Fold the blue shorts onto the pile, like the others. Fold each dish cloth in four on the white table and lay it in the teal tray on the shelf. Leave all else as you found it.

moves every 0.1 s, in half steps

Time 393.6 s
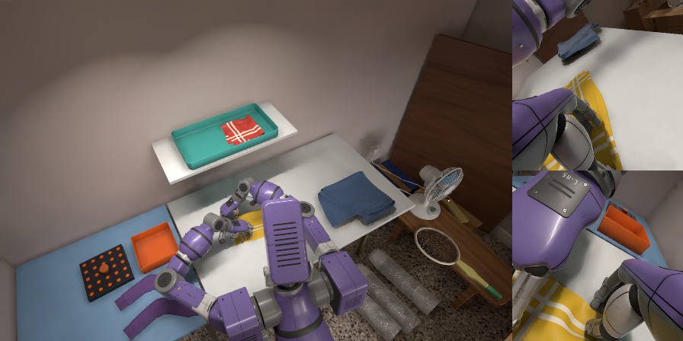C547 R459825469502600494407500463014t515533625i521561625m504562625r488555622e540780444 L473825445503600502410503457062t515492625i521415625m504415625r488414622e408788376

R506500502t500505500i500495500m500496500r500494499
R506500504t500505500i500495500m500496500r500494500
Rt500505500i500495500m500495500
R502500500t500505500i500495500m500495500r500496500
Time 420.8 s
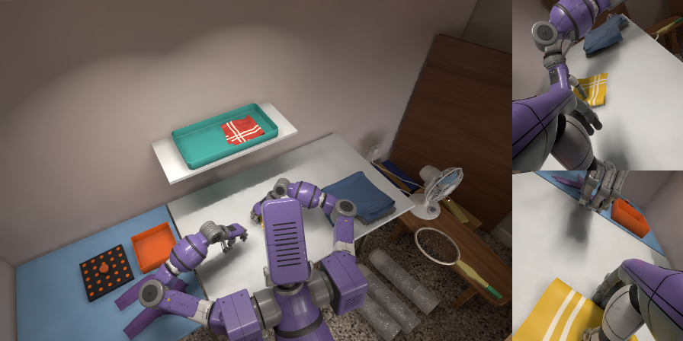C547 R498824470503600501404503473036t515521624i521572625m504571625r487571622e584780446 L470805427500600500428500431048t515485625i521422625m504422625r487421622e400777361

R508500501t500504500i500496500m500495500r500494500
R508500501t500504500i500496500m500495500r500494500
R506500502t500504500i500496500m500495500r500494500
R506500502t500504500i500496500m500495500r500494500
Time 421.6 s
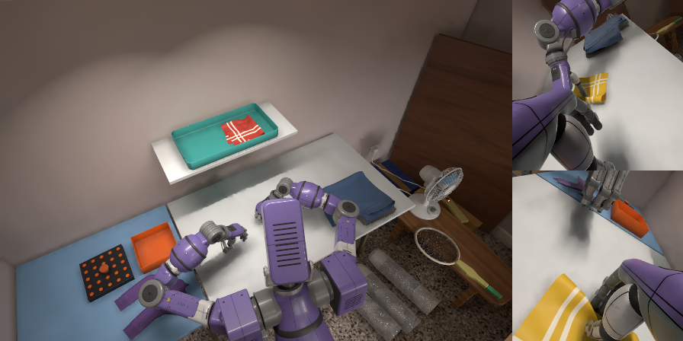C547 R501824470502600500404502473015t515531625i521562625m504559625r487557622e587781445 L470805427500600500428500431048t515485625i521422625m504422625r487421622e400777361

R506500502t500505500i500496500m500495500r500494500
R506500502t500505500i500496500m500495500r500494499
R504500502t500506500i500495500m500494500r501494499
Rt500506500i500495500m500494500
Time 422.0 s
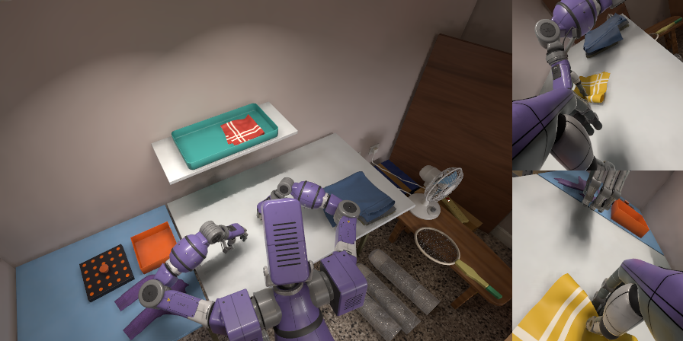C547 R502824470502600500404502472006t515535625i521558625m504554626r487549622e588781445 L469805427500600500428500431048t515485625i521422625m504422625r487421622e400777361

Rt500507499i500495500m500494499
Rt499508500i500494500m500493499r500499500
Rt499506499i500493499
Rt499503499i500492498
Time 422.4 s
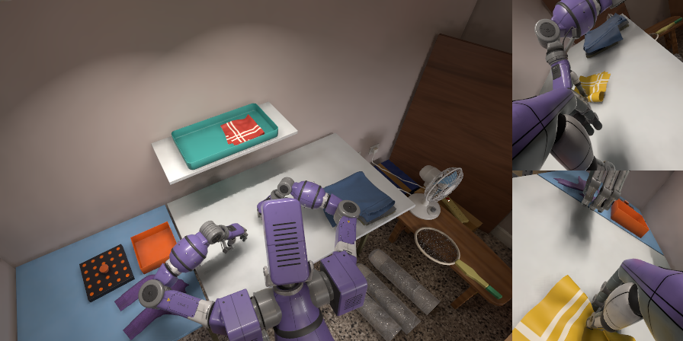C547 R502824471502600500404502472001t515537626i521555627m503552628r488547622e588781445 L469805427500600500428500431048t515485625i521422625m504422625r487421622e400777361

Rt500508497i500494498
Rt500513496i499493498m501494497
Rt501518495i499491497m501493496
Rt501518495
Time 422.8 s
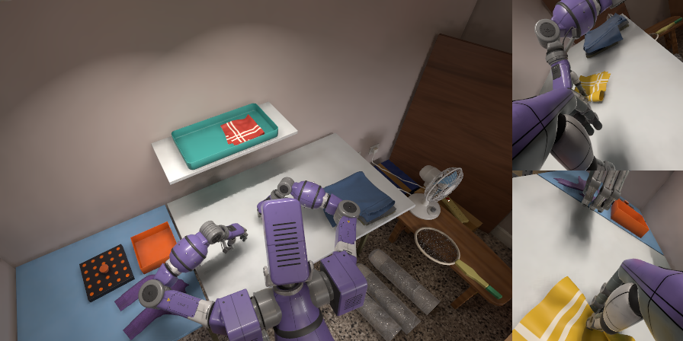C547 R502824471502600500404502472000t516537626i521553626m504551628r488547622e588781445 L469805427500600500428500431048t515485625i521422625m504422625r487421622e400777361

Rt501518494
hold
Rt501522492i499488495m501491495
R500500500t503532486i498482492m501488493
Rt503537482i498479490m501486492
hold
R500500500
hold
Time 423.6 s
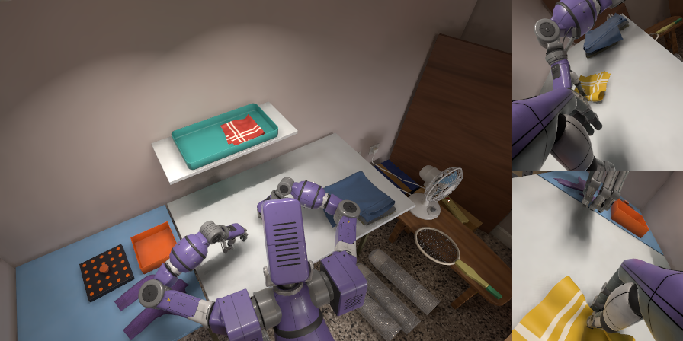C547 R502824471502600500404502472000t515538626i520553626m505551628r488547622e588781445 L470805427500600500428500431048t515485625i521422625m504422625r487421622e400777361

hold
R502488500500500502500
R504474502
R506466502500500502500
R508468501498500502500e506482500
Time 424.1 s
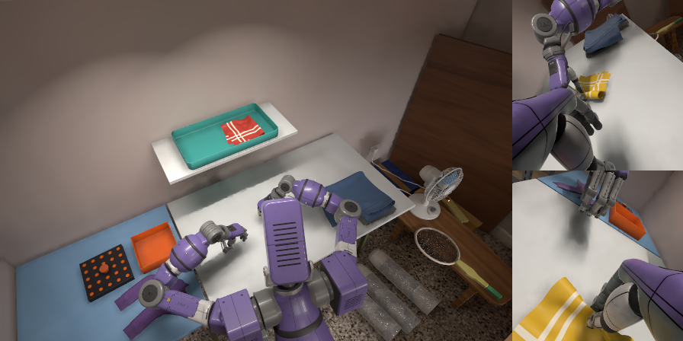C547 R503820471501600501404501472000t515538626i520553626m505551628r488547622e588779445 L469805427500600500428500431048t515485625i521422625m504422625r487421622e400777361

R508470503498500502500
R508470505500500504500
R508472501498500504500
R510470501
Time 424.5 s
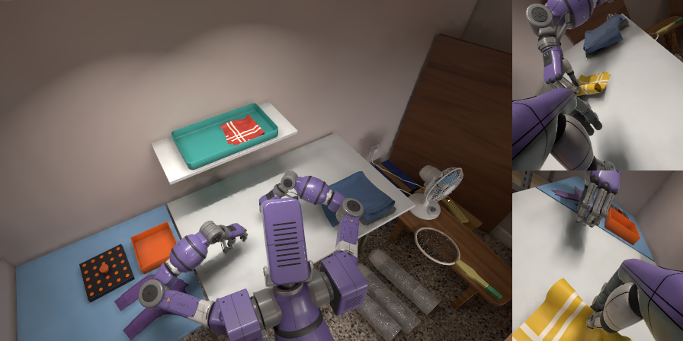C547 R504813471498600500404498472000t515538626i520553626m505551628r488547622e590777445 L470805427500600500428500431048t515485625i521422625m504422625r487421622e400776361

R512470503498500502500
R514470505498500504500
R516470505
R514474505500500502500
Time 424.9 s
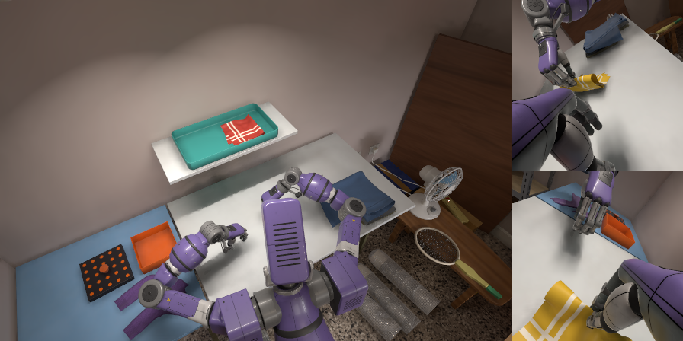C547 R507807472496600499404496473000t515538626i520553626m505551628r488547622e592775444 L470805427500600500428500431048t515485625i521422625m504422625r487421622e400776361

R508484501500500502500
hold
hold
hold
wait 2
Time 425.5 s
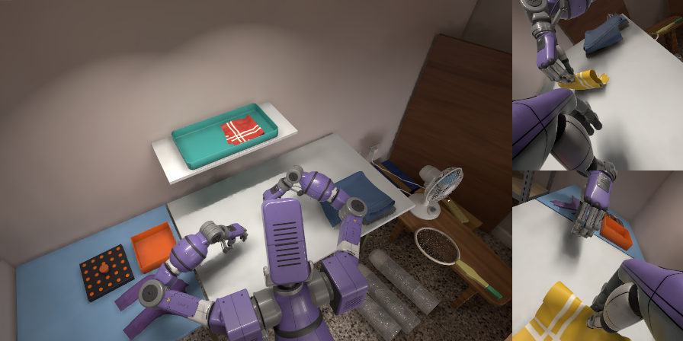C547 R508805472495600499404495473000t515538626i520553626m505551628r488547622e593774444 L469805427500600500428500431048t515485625i521422625m504422625r487421622e400776361

R504478494498500504500 L496492496502498498500
R507456487498498506500e514480495 L492484495502498496500
R509444483499498508500 L489480491504498496500e492488476
R507446483497498508500 L489480493504498496500
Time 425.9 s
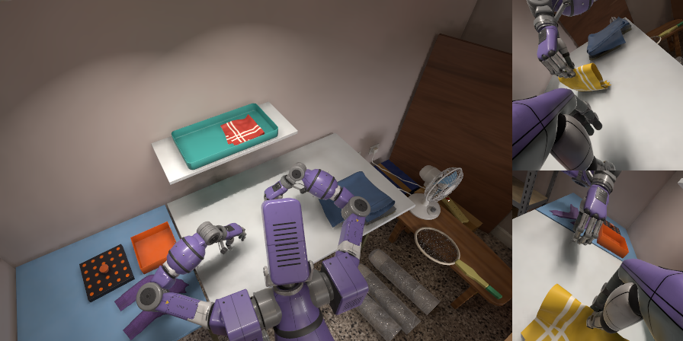C547 R510796470491600498405490472000t515538626i520553626m505551628r488547622e595771443 L468802426502600502429503430048t515485625i521422625m504422625r487421622e399775359

R509446485497500508500 L489480493504498498500
R509446485497500508500 L489480493504498498500
R509446483497498508500 L489480491504498496500
R507450483497498508500 L491482491502498496500
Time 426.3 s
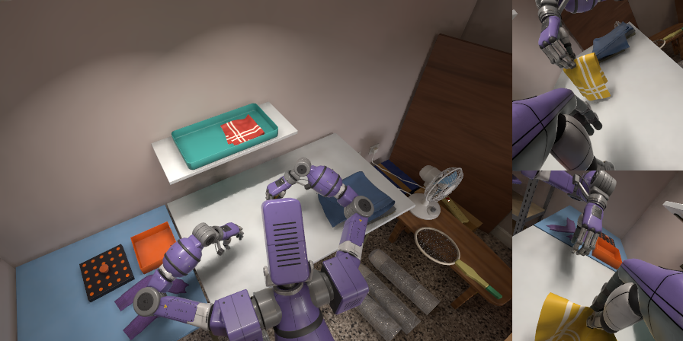C547 R511785466485599495406484471000t515538626i520553626m505552628r488547622e597769442 L466798424505600505430507429048t515485625i521422625m504422625r487421622e398774354

R503468490 L494490496
L498496500
hold
hold
